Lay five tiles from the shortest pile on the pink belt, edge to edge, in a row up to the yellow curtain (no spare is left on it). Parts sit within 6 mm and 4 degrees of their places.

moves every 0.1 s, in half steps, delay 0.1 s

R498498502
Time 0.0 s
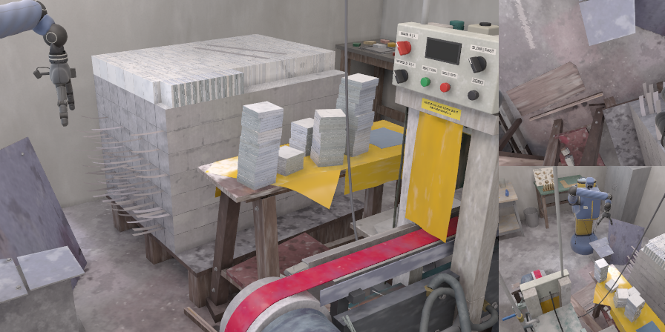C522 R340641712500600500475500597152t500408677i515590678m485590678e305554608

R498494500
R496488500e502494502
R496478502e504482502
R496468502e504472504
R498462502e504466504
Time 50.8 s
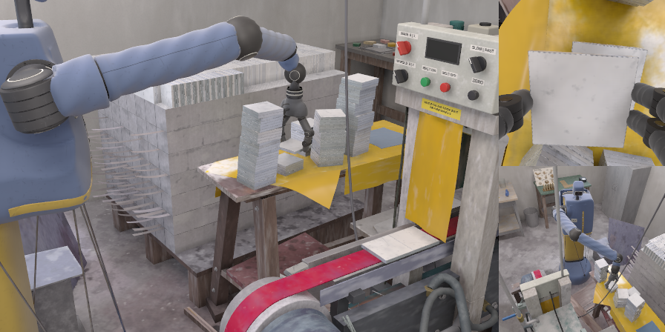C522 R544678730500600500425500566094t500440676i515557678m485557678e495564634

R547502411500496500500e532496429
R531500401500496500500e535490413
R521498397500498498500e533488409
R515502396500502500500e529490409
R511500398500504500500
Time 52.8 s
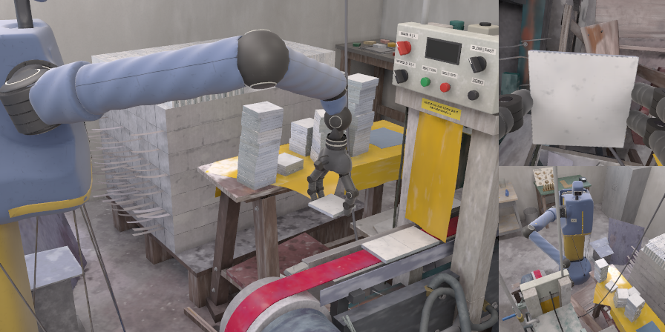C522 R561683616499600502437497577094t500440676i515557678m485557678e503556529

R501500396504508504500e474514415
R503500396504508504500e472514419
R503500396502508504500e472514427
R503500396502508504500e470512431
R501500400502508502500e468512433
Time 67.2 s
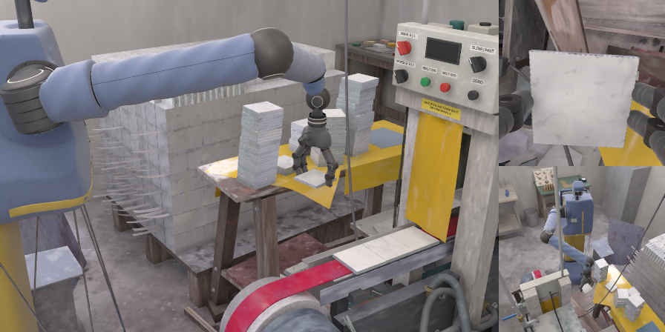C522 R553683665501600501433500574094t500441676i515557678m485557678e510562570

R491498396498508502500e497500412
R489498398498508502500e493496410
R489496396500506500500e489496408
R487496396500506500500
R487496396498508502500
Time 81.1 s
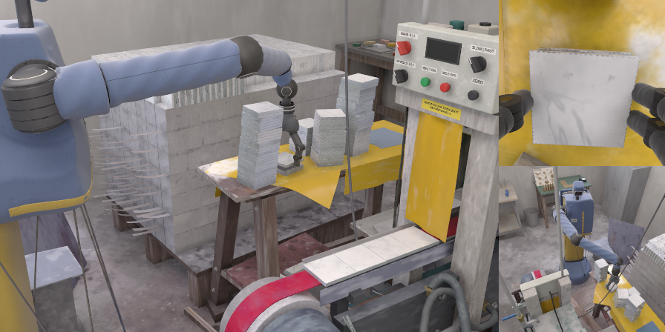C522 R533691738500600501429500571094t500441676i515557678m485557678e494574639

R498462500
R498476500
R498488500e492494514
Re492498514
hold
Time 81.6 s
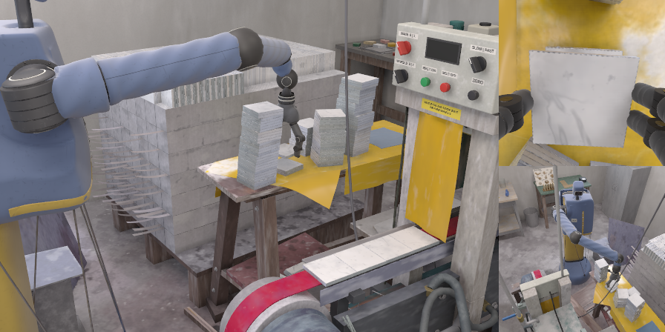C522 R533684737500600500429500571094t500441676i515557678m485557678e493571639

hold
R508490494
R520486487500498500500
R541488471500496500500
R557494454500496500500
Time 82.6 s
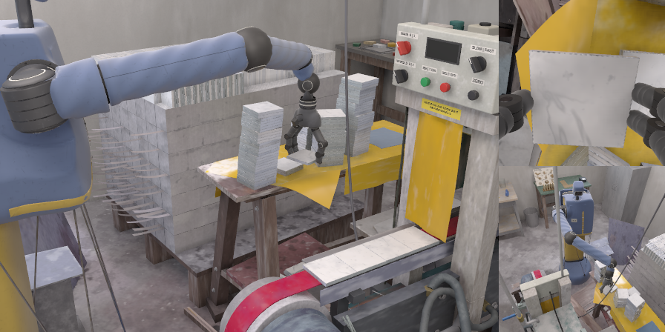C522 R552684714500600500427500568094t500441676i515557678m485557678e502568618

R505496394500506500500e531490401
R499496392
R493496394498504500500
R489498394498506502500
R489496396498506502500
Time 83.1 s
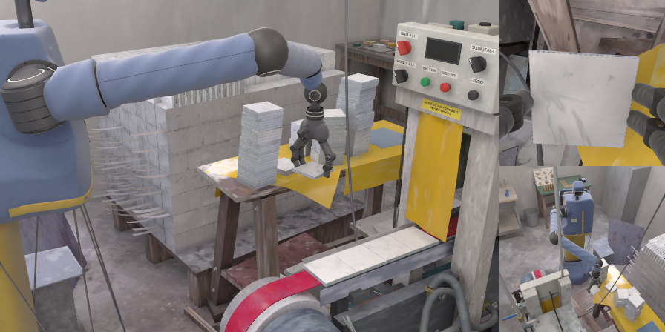C522 R553684684501600500430500572094t500441676i515557678m485557678e510564587

R487496394500506500500e507492402
R483496394500506500500
R479494395
R479496397498504502500
R477496397498506502500e491498406
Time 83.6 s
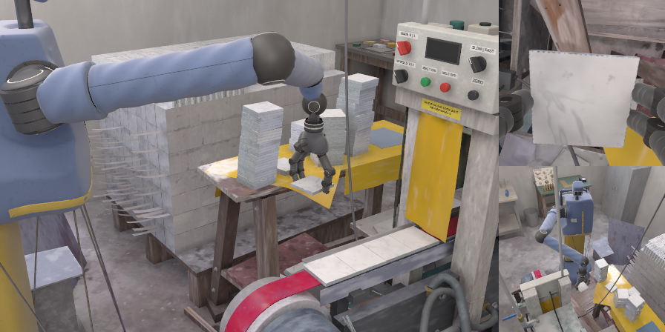C522 R549684655501600501434500575094t500441676i515557678m485557678e510562557

R475496397e487498404
R475494397498504502500e483498404
R473496397498506502500e479500405
R473496397e475502405
R473496397500504500500e471506407
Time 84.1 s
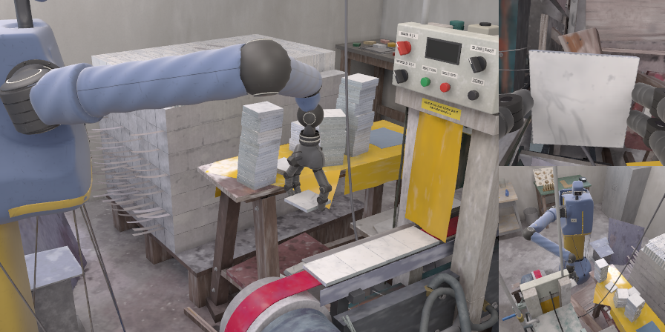C522 R542684625501600500438500578094t500441676i515557678m485557678e504561528

R473496397500506500500e465504403
R473496397e463506409
R473496397498504502500e459504409
R475494397498506502500
R475494397
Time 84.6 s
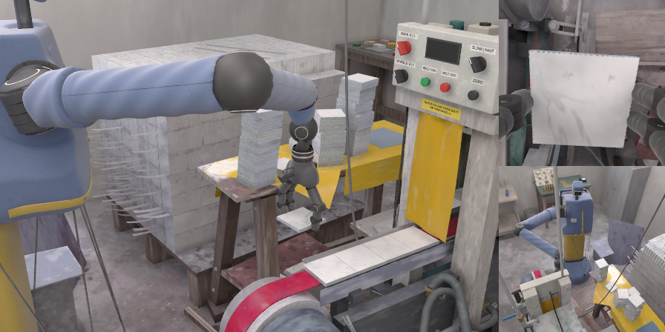C522 R535684596500600501441500581094t500441676i515557678m485557678e492562501

R473498397498504500500
R471498397498504500500e443514414
R471498397498504500500e440512416
R473498397500506500500e436516420
R473500397
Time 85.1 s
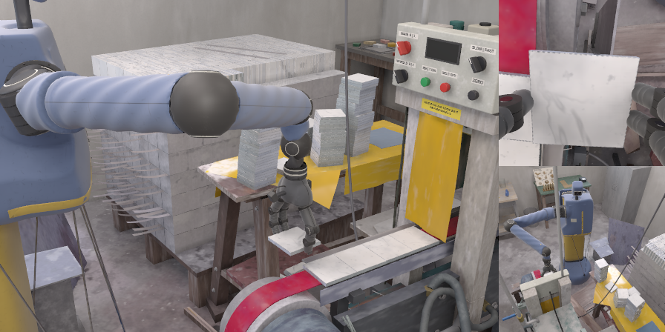C522 R527685567501600500444500583094t500441676i515557678m485557678e475565476

R473502401498504500500
R473504405498504500500
R478508423498504500500
R484512440498504500500e461518465
R489510462e475510479
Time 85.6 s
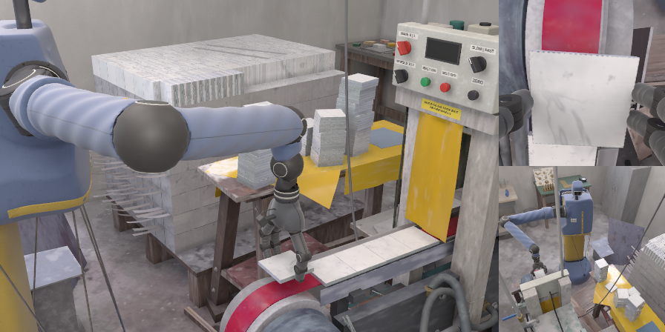C522 R521688542501600501447500585094t500441676i515557678m485557678e458572459

R493506480e488508490
R494502492
R496498498
hold
hold
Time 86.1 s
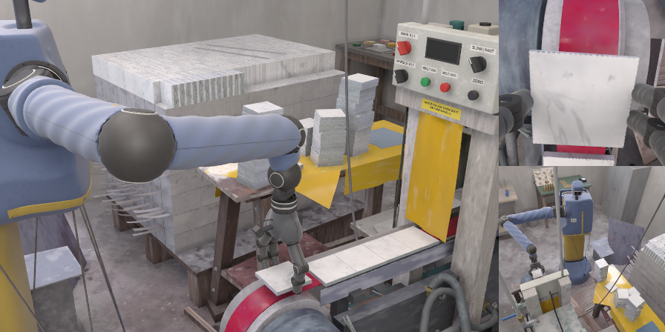C522 R520690538501600500448500585094t500441676i515557678m485557678e456573458

hold
hold
R498494504
hold
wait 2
R502502506
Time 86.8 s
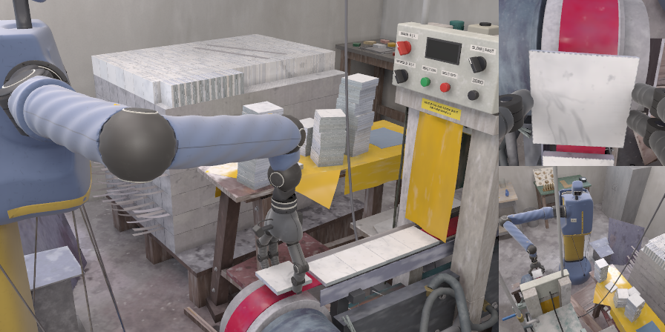C522 R520690538500600500448500585094t500441676i515557678m485557678e456573458

R508510510
R516518516
R523522519
R525518519500500500500
R523510517
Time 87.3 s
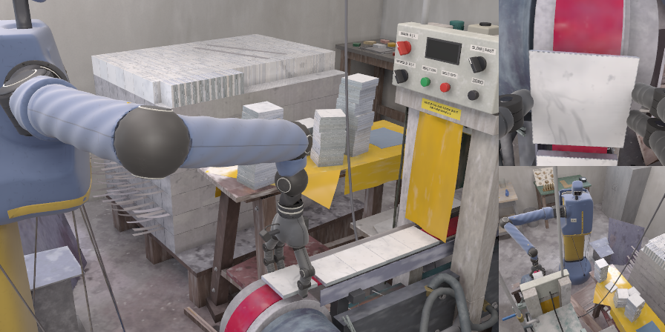C522 R526696542500600500448500585094t500441676i515557678m485557678e463573463

R520502515
R514498512
R508496508
R502496506
R500496504
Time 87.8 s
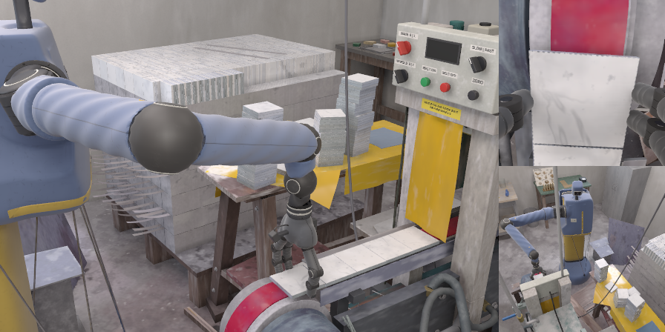C522 R530697544500600500448500585094t500441676i515557678m485557678e467573466

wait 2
Rt500515500i500488500m500488500
R498492502t500505500i500496500m500496500
R498486502t500499500i500501500m500501500
R498478500t500498500i500502500m500502500e498490500
R498464500t500497500i500503500m500503500
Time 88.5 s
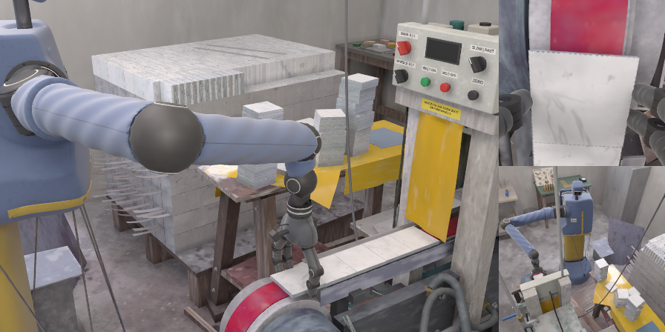C522 R530696544500600500448500585097t500439677i515559678m485559678e466572466

R496450502t500495500i500505500m500505500
R496434502t500492500i500508500m500508500
R498420502t500494500i500507500m500507500
R500414502t500497500e490472496
R498420500500502502500e492470500
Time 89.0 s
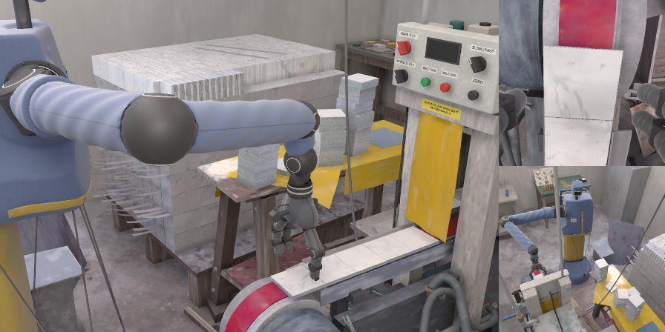C522 R530679545501600500448500585113t500431677i515566678m485566678e463566464

R498438502e494474500
R498462502e498482502
R498482500e500490502
hold
hold
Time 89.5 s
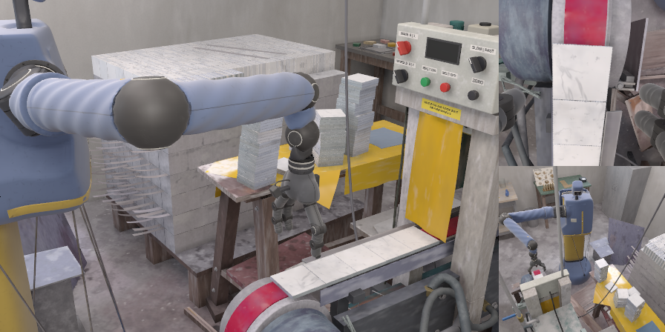C522 R530668544500600500449500586113t500431677i515567678m485567678e462562464

hold
hold
hold
hold
hold
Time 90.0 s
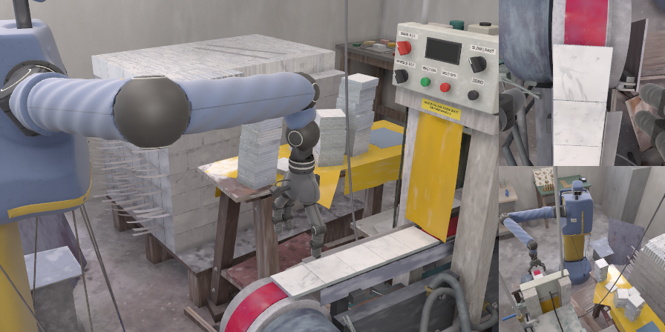C522 R530668544500600500449500586113t500431677i515567678m485567678e462562464

hold
hold
hold
hold
hold
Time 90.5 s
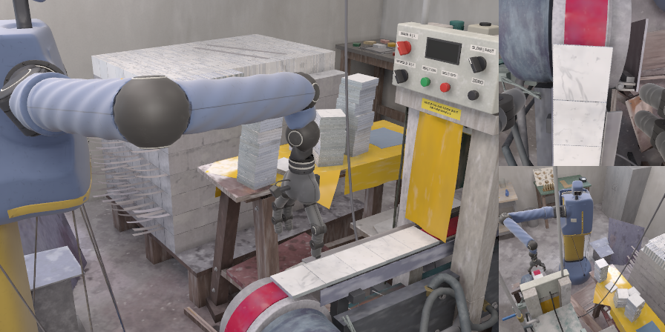C522 R530668544500600500449500586113t500431677i515567678m485567678e462562464

done
